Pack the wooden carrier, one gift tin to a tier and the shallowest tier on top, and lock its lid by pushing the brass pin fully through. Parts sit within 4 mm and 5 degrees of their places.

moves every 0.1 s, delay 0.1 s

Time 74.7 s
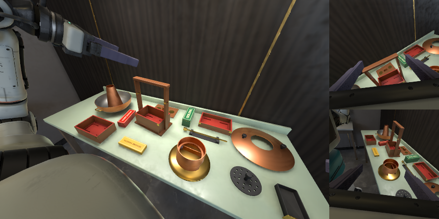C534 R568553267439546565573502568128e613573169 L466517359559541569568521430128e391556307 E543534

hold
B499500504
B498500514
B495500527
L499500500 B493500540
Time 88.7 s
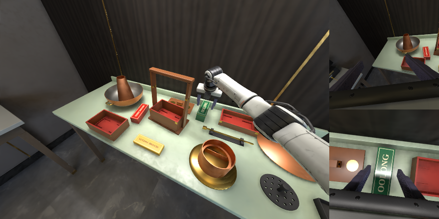C540 R569617395516594530588500453080e579559303 L379515287486541590598521505128e369554197 E494540

R501509503
R501504502
hold
R500500500
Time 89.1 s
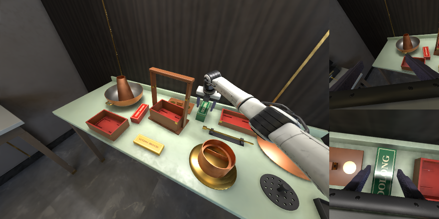C540 R569621396516594530588500453080e578559303 L379515287486541590598521505128e369554197 E494540

R500500500500501500460
R500500500500501500460
R500500500500500500460
R500500500500500500460
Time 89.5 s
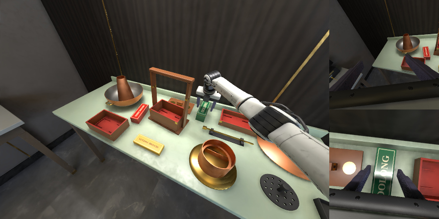C540 R569620396516594530588500452067e578559303 L379515287486541590598521505128e369554197 E494540

R500500500500500500460
R500500500500500500490
R500499500500500500490
R500495500500500500490
R500488500
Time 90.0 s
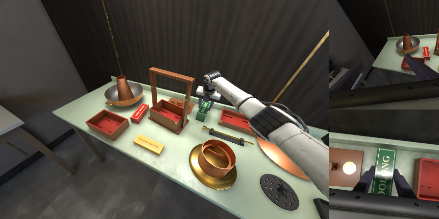C540 R569620396516594530588500453055e578559303 L379515287486541590598521505128e369554197 E494540

R500477500
R500470500e501492501
R499475500e500493501
R499485500
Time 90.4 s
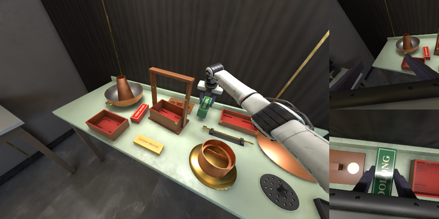C540 R569610396516594530588500453055e579555304 L379515287486541590598521505128e369554197 E494540

R500492500
R500496500
hold
hold
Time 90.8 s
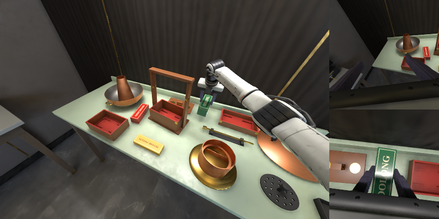C540 R569608396516594530588500453055e579554304 L379515287486541590598521505128e369554197 E494540

R499498497500497500500
R498496493500494500500
R497493485500490499500
R494490478500486499500
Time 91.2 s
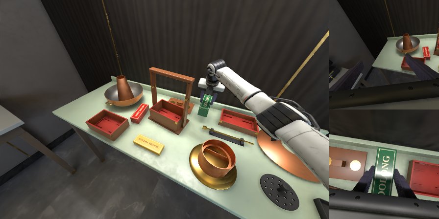C540 R568606393514594532592499461055e585557302 L379515287487541590598521505128e369554197 E494540

R491487470499484499500
R489485465499482499500
R488483462499481499500
R486483460498482499500
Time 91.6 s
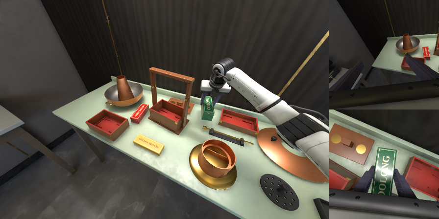C540 R564600378507593535599497487055e599561295 L379515287487541590598521505128e369554197 E494540

R484483458498482499500
R482483458499482499500
R481483459499482499500
R479484460499481498500
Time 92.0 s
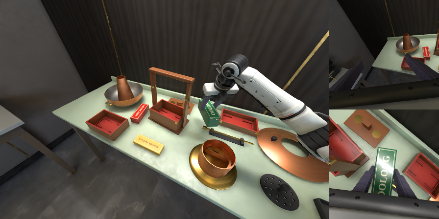C540 R555592358499594535598495518055e607561290 L379515287487541590598521505128e369554197 E494540

R477486462500481498500e511492494 L500500500
R476488465500482498500e510489496
R474490469500482498500e506486500
R472492473500481498500e501489503
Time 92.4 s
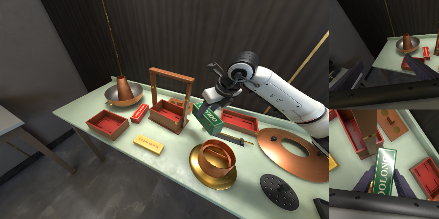C540 R546588344493593535591491541055e611557288 L379515288486541590598521505128e369554197 E494540

R470494478501481498500e494495506
R468496482501482498500
R465499488502482497500
R461501494503482496500
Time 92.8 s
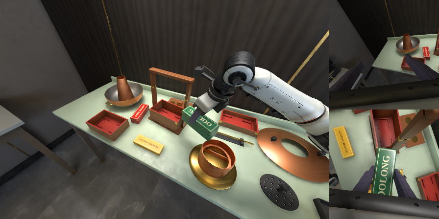C540 R532587336487593534575486565055e606556292 L379515288486541590598521505128e369554197 E494540

R456501503504484496500
R453502510505485496500
R452502518506487496500
R454500525508490495500
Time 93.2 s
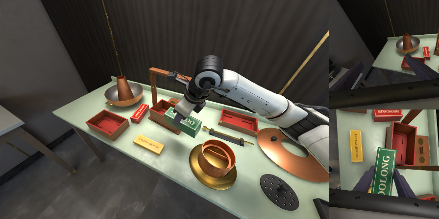C540 R512588340485591538557476579055e590555301 L379515287486541590598521505128e369554197 E494540

R458499531509494495500
R462498537509497495500
R473499543510500494500
R485500546511502494500
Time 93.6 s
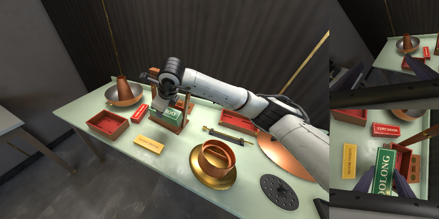C540 R496589356492587549549461578055e572551306 L379515287486541590598521505128e369554197 E494540

R501502544510503496500
R514503539506504497500
R516503528
R512502517
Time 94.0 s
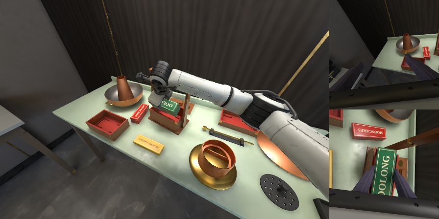C540 R498590372498583556550452572055e568550306 L379515288486541590598521505128e369554197 E494540

R507501508
hold
hold
hold
R502506501500500501500
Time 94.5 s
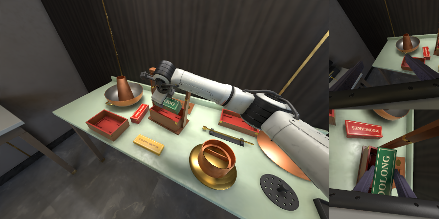C540 R500591374498582557550452572055e569550306 L379515288486541590598521505128e369554197 E494540

R504513503499500502500
R505521506496500503500
R506527507494500504500
R505527506494500505500
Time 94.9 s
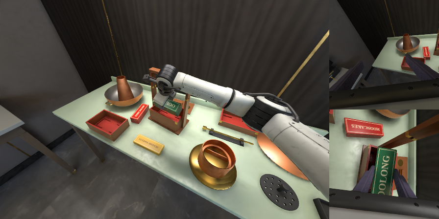C540 R501598376495585553552457574055e571554305 L379515287486541590598521505128e369554197 E494540

R504522505494500506500
R502517504494500506500
R501515503494500506500
R501511501496500505500
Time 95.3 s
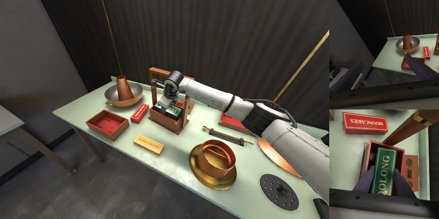C540 R503609378486589543555471578055e572558304 L379515287486541590598521505128e369554197 E494540

R501508500497500503500
R501505498498500502500
R501503498498500501500
R500504498498500500500
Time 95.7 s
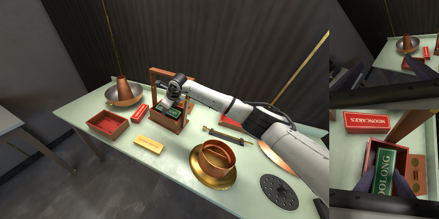C540 R503612378483590540556476579055e573560304 L379515288486541590598521505128e369554197 E494540

R499506499497500500510
R498505499498500499506
R498502498
R498501498
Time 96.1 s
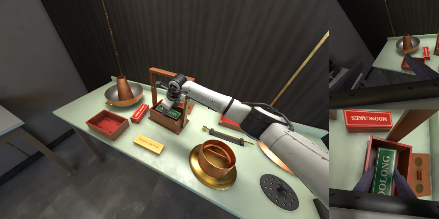C540 R503614378483592537556478580063e571560304 L379515288486541590598521505128e369554197 E494540

R498502498
R499503498499500500503
R499503499500500500500
R501503501
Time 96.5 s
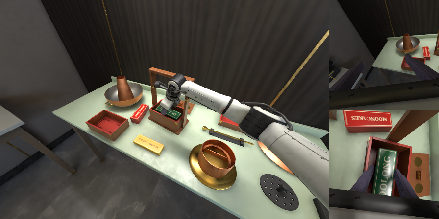C540 R503614378484591537556477580062e571560304 L379515288486541590598521505128e369554197 E494540

R502503502501500499500
R503502503
R503503504501500499500
R504503504
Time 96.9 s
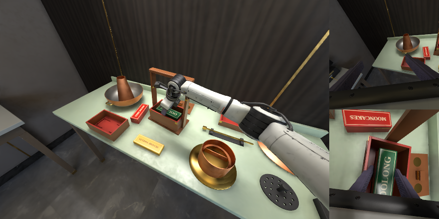C540 R503614379484591538556476579065e571560304 L379515288486541590598521505128e369554197 E494540

R503503503501500499500
hold
hold
R502497501503501497500 L499506504500500500460
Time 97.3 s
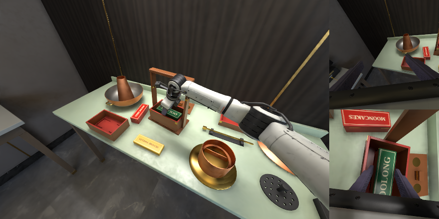C540 R504614379484591539556476580065e571559304 L379515288486541590598521505128e369554197 E494540

R501489500506501496500 L498514508501501499460
R498479497508500495503 L496524514504502497460
R497473495510500493500 L495533520507502496500
R496476495510500492500 L496540524510502494460
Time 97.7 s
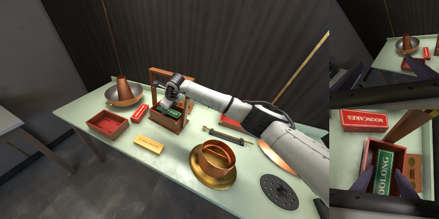C540 R503608379490588547554465576065e572556305 L378523292489538592598518504109e374563191 E494540

R496480495508500493500 L499542526512503493500
R492484489505500496500 L503542527512504493500e528536480
R486485481 L508541528510504494500e523527486
R482488474 L513541529506504496500e514517494
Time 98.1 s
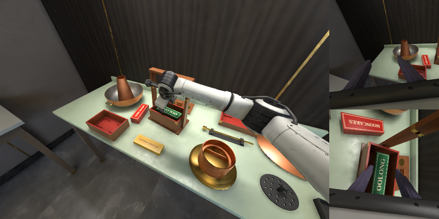C540 R500599374497582557551452572068e570553306 L378542304497523597600507502080e385578183 E494540

R478490469500500500512 L518539530503504498500
R477493468 L523538530500504499500
R481494468 L526537530498504499500
R494493467498501503500 L529534531497504499500
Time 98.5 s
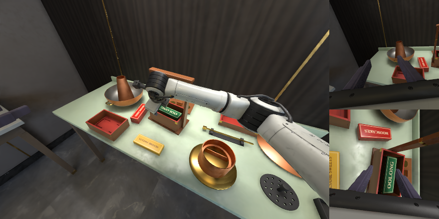C540 R490594359497582557551452571080e565553306 L388561319504520598600504495080e385581186 E494540

R510492467496503507500e519508497 L531532531496504500500
R528493470495503509500 L533530531495504501500
R541494474495503509500 L533530531495504500500
R547496479495503509500 L533529531495504500500
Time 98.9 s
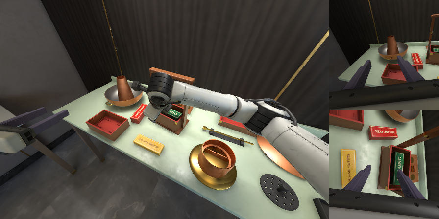C540 R498591347490584553558461572080e580556304 L400573332509525596599503490080e381583199 E494540

R550496482495503509500 L534527532494504500500
R551496484495502509500 L534526532493504500500
R552496485496502508500 L534526532492505500500
R552496486496503508500 L535525533490505501500
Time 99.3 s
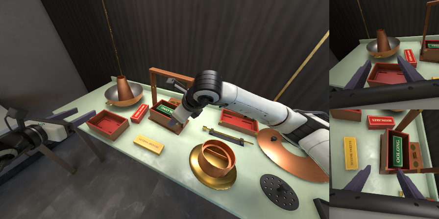C540 R520589339480585549565475572080e606559291 L416585346515534593599502483080e383588219 E494540

R552496488496503508500 L535524533488505502500
R552497490496502508500 L535523532486504503500
R552497492497502509500 L534523531484504504500
R553496494497502508500 L533522531482504505500
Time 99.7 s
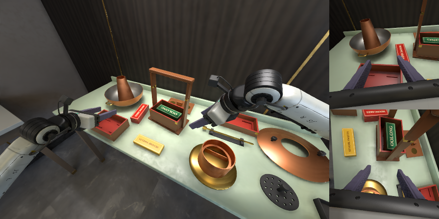C540 R543587334471585545570487570080e629554268 L431596361520551584597501476080e391590244 E494540

R552496496497502507500 L532521530482503506500
R550496498498502506500 L533520529483502505500
R546496499499502505500 L534520530484502505500
R534496500499501504500 L532519529486502504500
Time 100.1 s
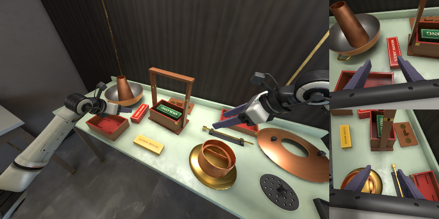C540 R568585333463582543574498568080e639540245 L448606376519575564596501471080e407583269 E494540

R521498500499501502500 L529517526490501503500
R509500500 L521512519494500502500
R502500500500500500500 L513507512497500500500
R500500500 L505503506499500500500
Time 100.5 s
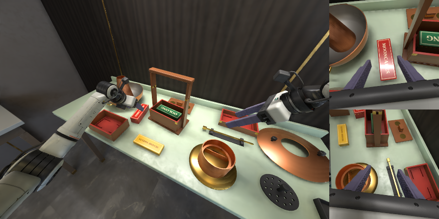C540 R574585333461582543574500567080e640536241 L457611384518582555595500469080e420577280 E494540

L501501502
L500500500500500500500
hold
hold
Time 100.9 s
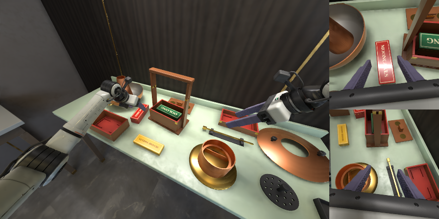C540 R574585333461582543574500567080e640536241 L458612385518582555595500469080e420576281 E494540

hold
L500505502
L500511504
L502520507
L503526509
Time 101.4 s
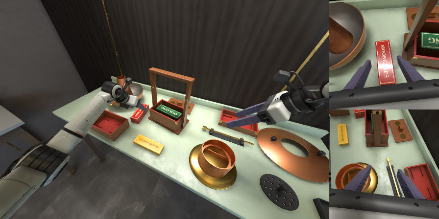C540 R574585333461582543574500567080e640536241 L459617387518582554595500469080e422577281 E494540

L503524508
L502519506
L501514505
L501510503
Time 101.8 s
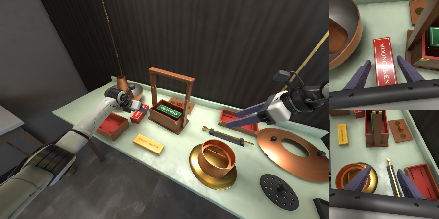C540 R574585333461582543574500567080e640536241 L460626390518582554595500469080e426577282 E494540

L501504502
hold
hold
L500500500500500500460
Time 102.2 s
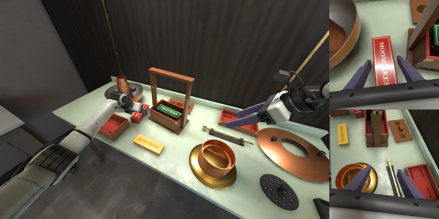C540 R574585333461582543574500567080e640536241 L460627391518582554595500469080e426577282 E494540

L499500500500500500460
L500500500500500500460
L500500500
L500500500500500500460
L500500500500500500460
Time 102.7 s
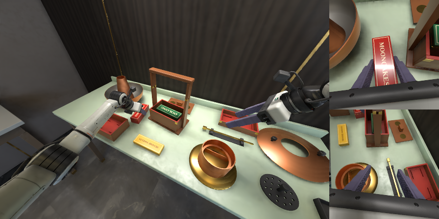C540 R574585333461582543574500567080e640536241 L460627391518582554595500469056e426577282 E494540

L500499500500500500490
L500495500500500500490
L500488500500500500490
L500476501
L500471500
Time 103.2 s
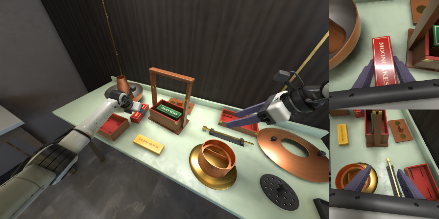C540 R574585333461582543574500567080e640536240 L460624390518582554595500469056e426576283 E494540

L500475500
L500483500
L500491500
hold
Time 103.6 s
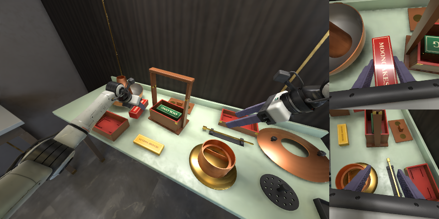C540 R574585333461582543574500567080e640536241 L460615391518582554595500469056e424573284 E494540

hold
hold
L501495498500497500500e503504499
L502491497500494500500e503504499
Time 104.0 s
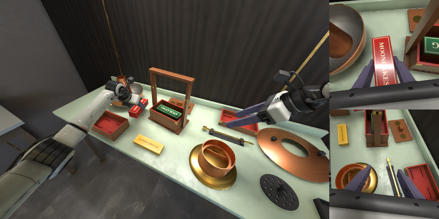C540 R574585333461582543574500567080e640536241 L460614390517582555596500471056e425574284 E494540

L503485494501491500500e500502499
L501480491501487500500e496497500
L497481488500484500500e493494501
L494484487500483500500e492493502
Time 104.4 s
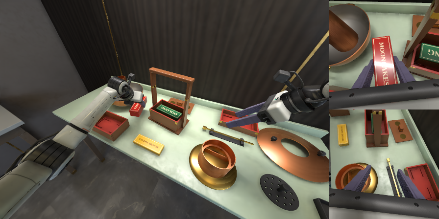C540 R574585333461582543574500567080e640536241 L460606386504582558600500493056e424573284 E494540

L490487487500483499500e490493501
L485490486500482499500e489491501
L482492486499482500500e489491500
L479494486499483500500e489491500
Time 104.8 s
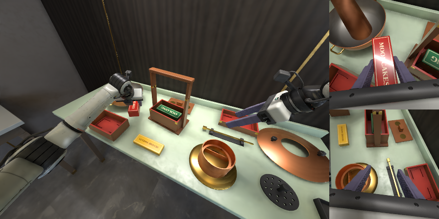C540 R574585333461582543574500567080e640536241 L454602381490582557599500517056e419570284 E494540

L477497486500483500500e488492499
L475498486500482500500e488491499
L474499486500482500500e489490500
L475499487500482500500e490490500
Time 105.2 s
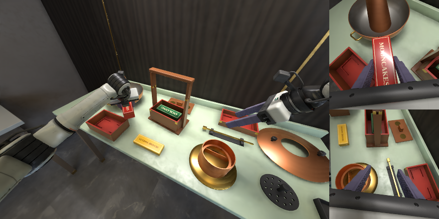C540 R574585333461582543574500567080e640536241 L443602374475582552590500543056e413566283 E494540

L475501487499482500500e492490500
L475502487499483500500e492490500
L474502488500482500500e493490500
L475503488500482500500e494491500
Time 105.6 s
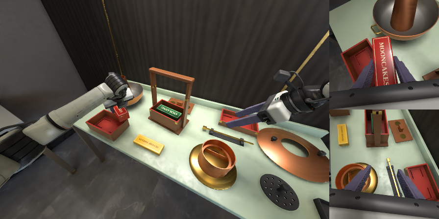C540 R574585333461582543574500567080e640536241 L432603369462582543575500566056e410562283 E494540

L474503488500483501500e494489501
L474505488500483500500e493490500
L476505488500483500500e495491500
L478505489500485500500e496492500
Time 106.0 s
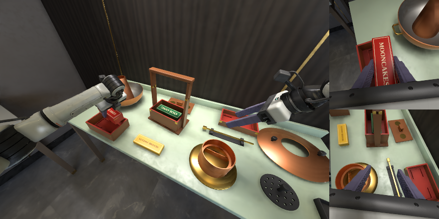C540 R574585333461582543574500567080e640536241 L420605363452582531554500584056e407558283 E494540

L484504492500490500500e497493501
L489503495500494500500e498496501
L495500498500497500500e499498500
Le500497501
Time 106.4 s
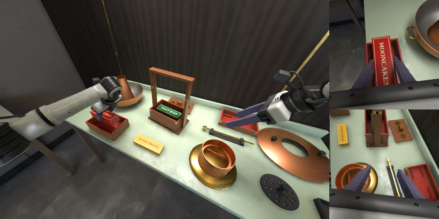C540 R574585333461582543574500567080e640536241 L415607361449582526545500589056e406556283 E494540

hold
hold
L500506499
L501512499501500499500
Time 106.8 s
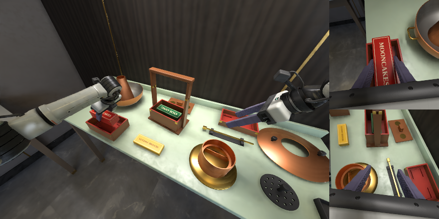C540 R574585333461582543574500567080e640536241 L415609361449582526545500589056e406556283 E494540

L501519499503500498500
L501522500503500497500
L501522500502500497500
L501519500502500498500
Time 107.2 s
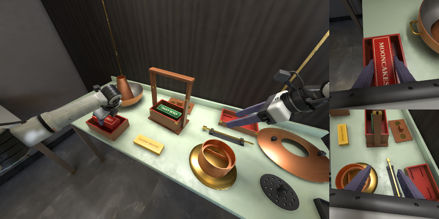C540 R574585333461582543574500567080e640536241 L416618361452583529544495589056e404560280 E494540

L500513499
L499506499
L497502499
L497501499
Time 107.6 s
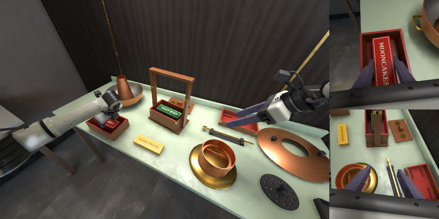C540 R574585333461582543574500567080e640536241 L415622360453583529544494589056e404562279 E494540

L499501499499500501500
L500501499498500502500
L501502500498500503500
L501502500498500503500
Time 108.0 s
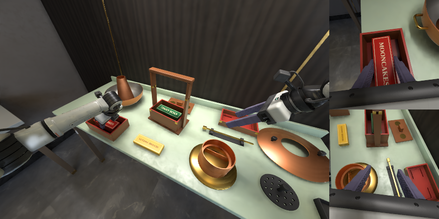C540 R574585333461582543574500567080e640536241 L415623360451583527545497589056e405563280 E494540

L501501500498500502500
L501500500499500501500
L501500500499500501500
L501500500
